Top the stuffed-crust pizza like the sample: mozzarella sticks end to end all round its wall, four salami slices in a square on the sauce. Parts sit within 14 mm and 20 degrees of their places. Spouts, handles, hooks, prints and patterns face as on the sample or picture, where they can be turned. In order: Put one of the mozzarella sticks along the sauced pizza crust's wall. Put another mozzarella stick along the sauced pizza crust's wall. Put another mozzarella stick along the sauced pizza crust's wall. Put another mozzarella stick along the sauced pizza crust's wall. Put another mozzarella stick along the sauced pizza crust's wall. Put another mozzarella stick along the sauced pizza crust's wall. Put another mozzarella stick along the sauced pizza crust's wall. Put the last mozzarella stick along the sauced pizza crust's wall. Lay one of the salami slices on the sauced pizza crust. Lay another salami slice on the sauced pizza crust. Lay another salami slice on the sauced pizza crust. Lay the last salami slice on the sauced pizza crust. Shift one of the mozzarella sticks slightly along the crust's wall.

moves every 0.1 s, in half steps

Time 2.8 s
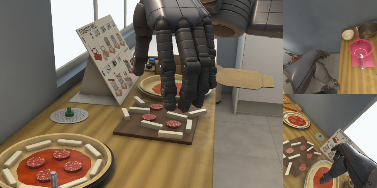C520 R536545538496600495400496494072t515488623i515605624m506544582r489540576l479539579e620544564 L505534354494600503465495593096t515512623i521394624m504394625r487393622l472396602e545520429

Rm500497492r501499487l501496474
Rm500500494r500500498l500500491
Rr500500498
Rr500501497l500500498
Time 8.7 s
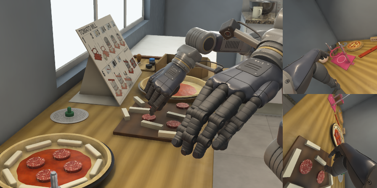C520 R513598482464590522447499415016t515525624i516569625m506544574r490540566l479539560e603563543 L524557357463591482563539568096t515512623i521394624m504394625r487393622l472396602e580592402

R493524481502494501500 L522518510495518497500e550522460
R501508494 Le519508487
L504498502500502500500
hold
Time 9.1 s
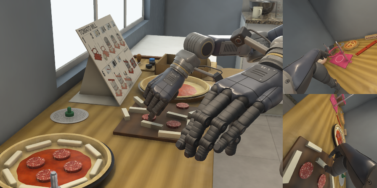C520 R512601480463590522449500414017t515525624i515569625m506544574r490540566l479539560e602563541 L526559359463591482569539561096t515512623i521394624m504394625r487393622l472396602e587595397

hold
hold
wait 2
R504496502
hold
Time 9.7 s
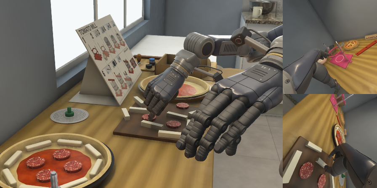C520 R512601480463590522449500414017t515525624i515569625m506544574r490540566l479539560e602563541 L526559358463591483569539561096t515512623i521394624m504394625r487393622l472396602e587595397

L502500501
R503498499
hold
R502502501
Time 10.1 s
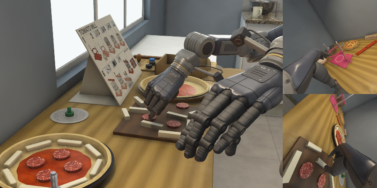C520 R512601480463590522449500414017t515525624i515569625m506544574r490540566l479539560e602563541 L526560359463591483569539561096t515512623i521394624m504394625r487393622l472396602e587595397

R502522505500498500500
R500540509
R501540507
R502530505
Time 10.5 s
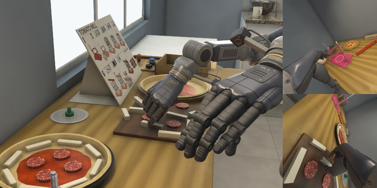C520 R512607481463590521450500413017t515525624i515569625m506544574r490540566l479539560e603566540 L526560359463591483569539561096t515512623i521394624m504394625r487393622l472396602e587595397

R504516502
hold
hold
hold
Rt501508500i501493500 L502498501
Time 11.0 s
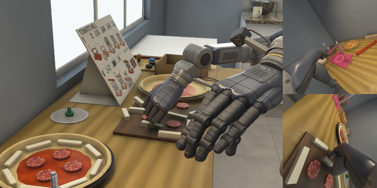C520 R512609481462590522450500413017t514525624i515569625m506544574r490540566l479539560e604567540 L526560358463591483569539561096t515512623i521394624m504394625r487393622l472396602e587595397

Rt501511500i501489500
Rt501504500i501495500
Rt500501500m500500499r500500499l500500499
R502488501t500501500i500499500r500500498
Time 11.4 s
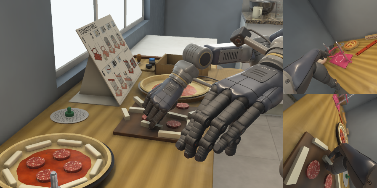C520 R512609481462590521450500413007t515532624i516563625m506544574r490540566l479539559e604567540 L526560358463591483569539561096t515512623i521394624m504394625r487393622l472396602e587595397

R504462502i500498500m500500498
R504438520499504502500l500500499
R508434553499508502500t500501500e512474535
R511446583497512501500i500499500m500500502r500500501l500500501e528480543
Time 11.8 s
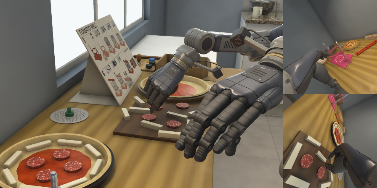C520 R513597489463590522447499415004t515533624i516561625m506544572r490540565l478539558e605563544 L526560358463591483569539561096t515512623i521394624m504394625r487393622l472396602e587595397

R510472576497512501500t500501500i500499500m500500501l501500501e531494533
R506492538499506502500i500499500m500500502
Rt500501500i500499500m500500501
Rt500501500i500499500m500500499
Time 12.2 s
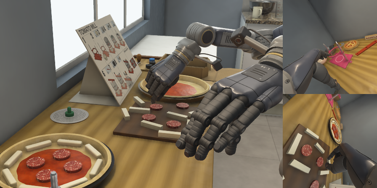C520 R514595497463590523443498418003t515534624i516560625m506543574r490540566l479539559e609563549 L526559359463591483569539561096t515512623i521394624m504394625r487393622l472396602e587595397

R502500492t500492500i499507500m500501500
R502506477m500500501
R502514459m500500501
R499522442503498499500
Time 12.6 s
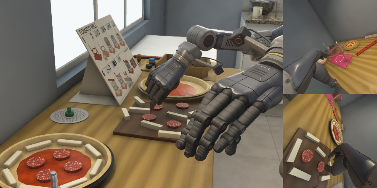C520 R513597490463590523443498418014t515527624i515566625m506544575r490540566l479539559e607563547 L526559359463591483569539561096t515512623i521394624m504394625r487393622l472396602e587595397

R499522437504498497500
R499518446
R502512463
R503506484500498500500
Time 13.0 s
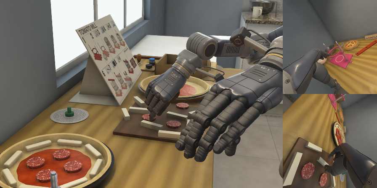C520 R513601480464590524444500417014t515526624i515567625m506544575r490540566l479539559e602565541 L526560358463591483569539561096t515512623i521394624m504394625r487393622l472396602e587595397

hold
R502498501
hold
R499506502
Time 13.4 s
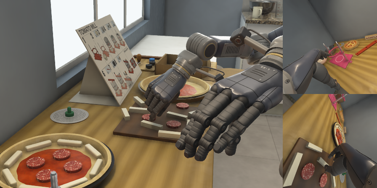C520 R513601480464590524445500417014t515526624i515567625m506544575r490540566l479539559e602565540 L526560359463591483569539561096t515512623i521394624m504394625r487393622l472396602e587595397

R495526506
R495540506e504510495
R497536505e504508497
R501524503
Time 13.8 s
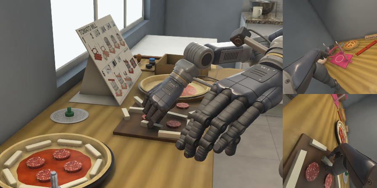C520 R512609481464590524445500417014t515526624i515567625m506544575r490540566l479539559e603566540 L526560359463591483569539561096t515512623i521394624m504394625r487393622l472396602e587595397

hold
hold
hold
Rt500503500i500498500
Rt500505500i500495500
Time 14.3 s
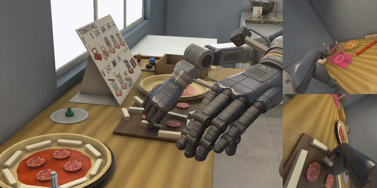C520 R512609481464590524445500417013t514527624i515566625m506544575r490540566l479539559e603567539 L526559358463591483569539561096t515512623i521394624m504394625r487393622l472396602e587595397

hold
R502502501t501505500i501494500
Rt500504500i501493500
Rt500504500
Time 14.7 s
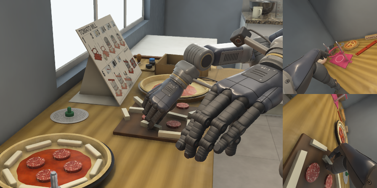C520 R511609480464590524445500417005t515533624i515563627m506544575r490540566l479539559e603567539 L526560358463591483569539561096t515512623i521394624m504394625r487393622l472396602e587595397

Rt500501500i501495499m500500499
Rt500502500i501494499
Rm500500498r500500499l500500499
Ri501495499
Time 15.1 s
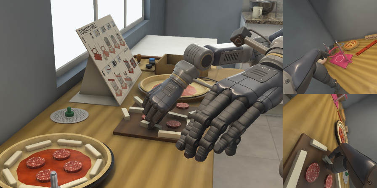C520 R511609480464590524445500417004t515533625i515561627m506544573r490540565l479539559e603567539 L526560358463591483569539561096t515512623i521394624m504394625r487393622l472396602e587595397

R503502504t500503499i501494498
R503482504
R504456506500502500500i501495499
R506436529499506502500
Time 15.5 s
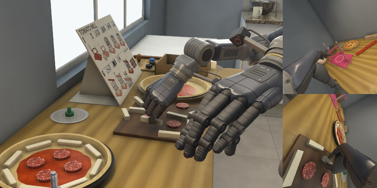C520 R512603482464590524444499417004t515533625i516559626m506544573r490540565l479539558e603566540 L526560359463591483569539561096t515512623i521394624m504394625r487393622l472396602e587595397

R510434562499508502500
R512452590496510503500e536486546
R512476604496514503500e548496543
R511492610496516503500e553506537
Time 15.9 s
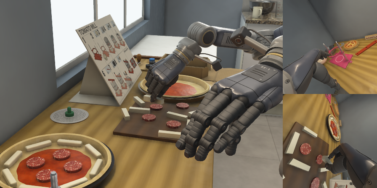C520 R513595499464590525438497422004t515533625i516559626m506544573r490540565l479539558e610563549 L526559359463591483569539561096t515512623i521394624m504394625r487393622l472396602e587595397

R514498609496516505500e556510531
R514500609496516505500
R512500608496516505500
R511502610498516504500
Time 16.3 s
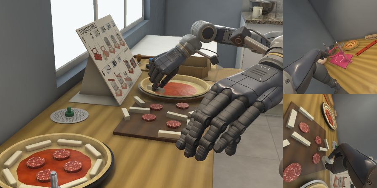C520 R516595526464590527428492431004t515533625i516559626m506544573r490540565l479539558e622566555 L526559359463591483569539561096t515512623i521394624m504394625r487393622l472396602e587595397

R511504610498516504500
R512510608496514503500e536502513
R512516604496512503500e532500511
R510520585498510504500e522502506
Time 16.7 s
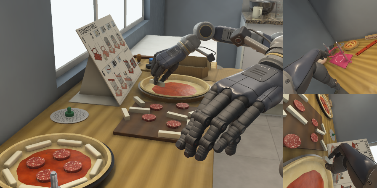C520 R518598549465589528422488439004t515533625i516559626m506544573r490540565l479539558e630567558 L526559359463591483569539561096t515512623i521394624m504394625r487393622l472396602e587595397

R508524562499506502500
R506516534
R504504511502502501500
hold
